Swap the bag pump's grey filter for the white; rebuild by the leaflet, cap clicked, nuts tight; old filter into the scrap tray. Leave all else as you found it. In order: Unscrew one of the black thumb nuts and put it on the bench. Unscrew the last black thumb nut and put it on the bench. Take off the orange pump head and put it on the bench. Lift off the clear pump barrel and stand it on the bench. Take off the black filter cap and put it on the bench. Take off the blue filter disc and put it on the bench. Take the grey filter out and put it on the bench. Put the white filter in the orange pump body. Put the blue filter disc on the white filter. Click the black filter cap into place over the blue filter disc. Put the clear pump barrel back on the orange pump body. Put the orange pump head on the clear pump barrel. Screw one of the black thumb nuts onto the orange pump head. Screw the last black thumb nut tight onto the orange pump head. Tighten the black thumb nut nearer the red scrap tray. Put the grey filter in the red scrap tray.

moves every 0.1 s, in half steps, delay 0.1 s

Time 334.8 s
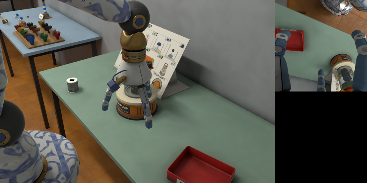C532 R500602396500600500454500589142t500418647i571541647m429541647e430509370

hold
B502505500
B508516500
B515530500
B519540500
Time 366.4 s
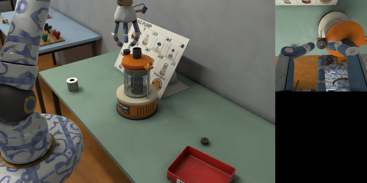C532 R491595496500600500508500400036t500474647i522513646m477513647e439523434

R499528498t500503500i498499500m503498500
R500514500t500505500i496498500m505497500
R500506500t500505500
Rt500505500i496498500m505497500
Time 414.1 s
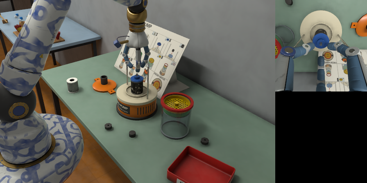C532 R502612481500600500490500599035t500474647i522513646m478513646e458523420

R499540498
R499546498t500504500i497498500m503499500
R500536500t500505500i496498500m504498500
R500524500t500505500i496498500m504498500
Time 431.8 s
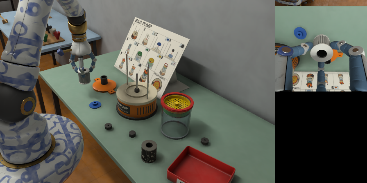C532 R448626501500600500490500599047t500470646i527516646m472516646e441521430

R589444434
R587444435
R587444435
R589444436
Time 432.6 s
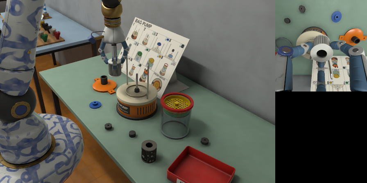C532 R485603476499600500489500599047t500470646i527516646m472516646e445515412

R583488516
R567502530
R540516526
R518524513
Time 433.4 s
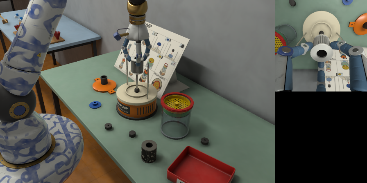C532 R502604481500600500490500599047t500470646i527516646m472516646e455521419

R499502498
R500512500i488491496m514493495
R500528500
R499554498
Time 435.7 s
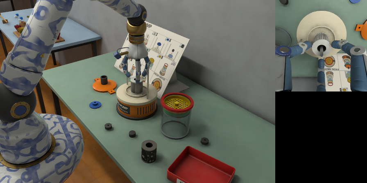C532 R502618480500600500490500599057t500465646i532519646m468519646e457523421

R458440473t500504500i491494500m509494500
R437476468t500504500i496498500m504498500
R422512474t500504500i496498500m504498500
R414544492t500504500i498499500m503499500
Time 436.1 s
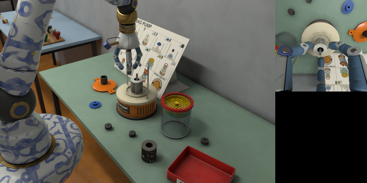C532 R489612475500600500490500599042t500471646i525514646m475514646e447516414

R411562512t500502499i495497498m505497498
R416574526t500501500i499499500m501499500
R418578531t500503499i497498499m503498499
R421580534t500507499i493496498m507496498
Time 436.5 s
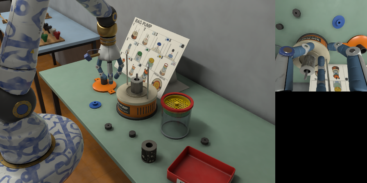C532 R471627479500600499490501599035t500474646i522513646m478513646e444517419

R424578535t500500501i501500501m499500501
R433574532
R447566524
R469552514
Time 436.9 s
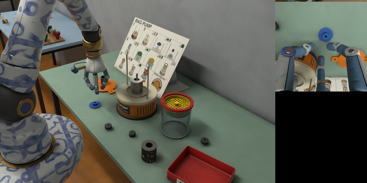C532 R457643485500600499490501599034t500474647i522512646m478512647e445523430

R489534504m499501500
R498516501
hold
hold
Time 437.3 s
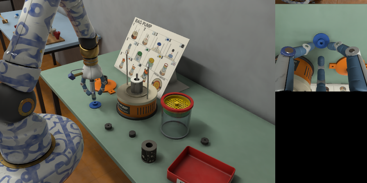C532 R456648486500600500490500599036t500474647i522512647m477513647e445525433

hold
hold
R500510500
R500522500
R500536500
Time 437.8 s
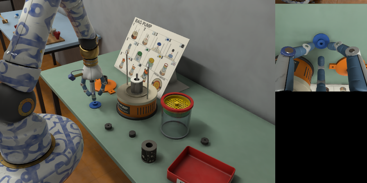C532 R456650486500600500490500599036t500474647i522512647m477513647e446526435

R500544500t500503500i497499500m502499500
R502540499t500506500i495498500m504498500
R502528499
R499512498t500506500i496497500m504497500
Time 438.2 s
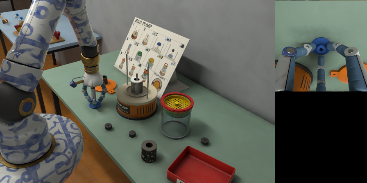C532 R456658486500600499490501599028t500479647i519511647m480512647e448530439

Rt500506500i496497500m504497500
Rt500505500i496497500m504497500
Rt500501500i495497500m505498500
Rt500502499i498499499m501500499
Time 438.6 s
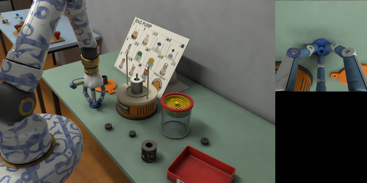C532 R456658486500600500490500599021t500483647i516509647m483509647e448530439

Rt500506497i494496497m506497497
Rt500511495i489494494m511494494
Rt500513494i486492492m514492492
R500498500
R500486500t500511495i486491492
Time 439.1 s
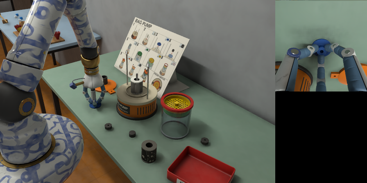C532 R456658486500600500490500599018t500485646i515509647m485509646e448530439

R504470499
R518444491m513493494
R537422484
R555410475
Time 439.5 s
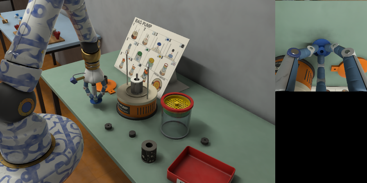C532 R460647484500600500490500599018t500485646i515509647m485508646e447524432

R567408468
R573406466
R575406465
R580406468
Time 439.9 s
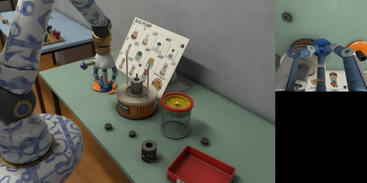C532 R474628477500600500490500599018t500485646i515509647m485509646e446517418

R584410474
R590424489
R590442507
R585470526
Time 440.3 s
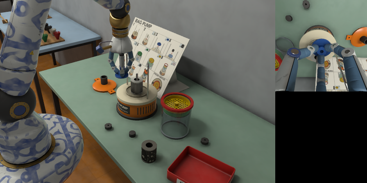C532 R492611475499600500490500599018t500485646i515509647m485509646e449517414

R571496535
R547516529
R523524515
R506518504
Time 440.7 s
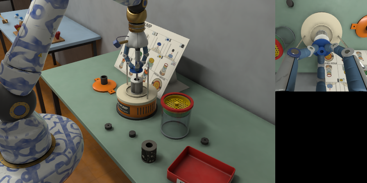C532 R502613481499600500490500599018t500485646i515509647m485509646e457523420

hold
hold
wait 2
R500502500
R500504500
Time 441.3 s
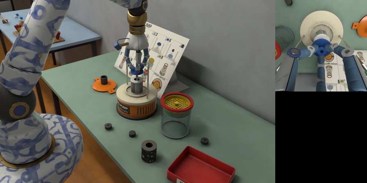C532 R502614481500600500490500599018t500485646i515509647m485509646e457523420

R500506500
R500508500
R500510500
R500510500
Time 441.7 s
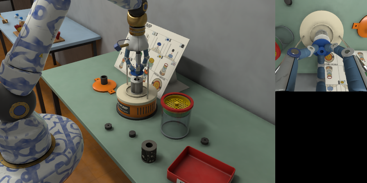C532 R502615481500600500490500599018t500485646i515509647m485509646e457523421

R500510500
R500510500
R500510500
R499510498
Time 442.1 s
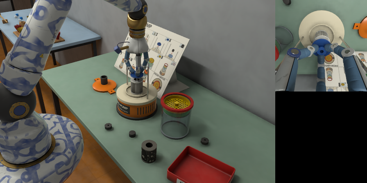C532 R502618481500600500490500599018t500485646i515509647m485509646e458524421

R499510498
R500510500
R500510500
R500512500
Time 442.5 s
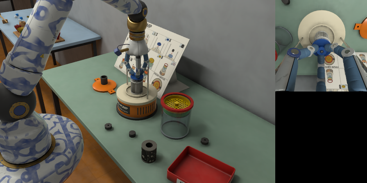C532 R502620481500600500490500599018t500485646i515509647m485509646e459524422

R500512500
R500510500
hold
hold
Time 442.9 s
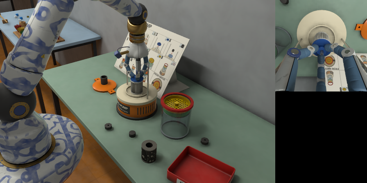C532 R502622481500600500490500599018t500485646i515509646m485509646e459525422

Rt500508496i489493494m510495495
Rt500503499i496498499m503498499
Rt500499500i501500500m499500500
R500498500
R500486500t500499500i501500500m499500500
R497470499t500499500i501501500m499501500
R492446495t500495500i504502500m496503500
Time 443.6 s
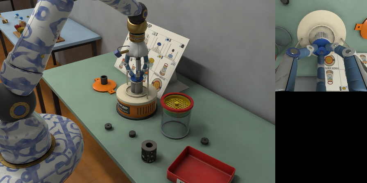C532 R502619481500600500490500599022t500482647i517510647m483510647e458524421

R482434486t500488500i509505500m491505500
R460450468i508504500m492505500
R442482449t500493500i505503500m495503500
R451522427
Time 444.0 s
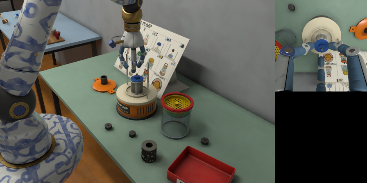C532 R495610474500600500490500599042t500471647i525514647m475514647e450517414

R472556410
R496578405
R510586407
R518588407
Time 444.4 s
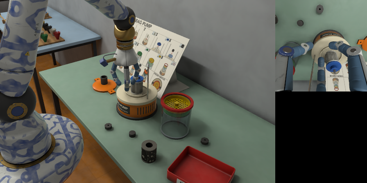C532 R493625455500600500490500599042t500471647i525514647m475515647e448515408

R521588409
R521584415
R518576429
R511560455
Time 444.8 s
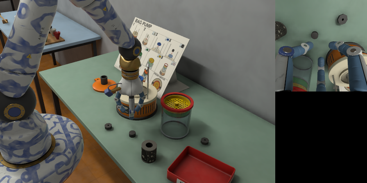C532 R497643438499600500490500599042t500471647i525514647m475515647e456518406

R505542479
R500520494
hold
hold
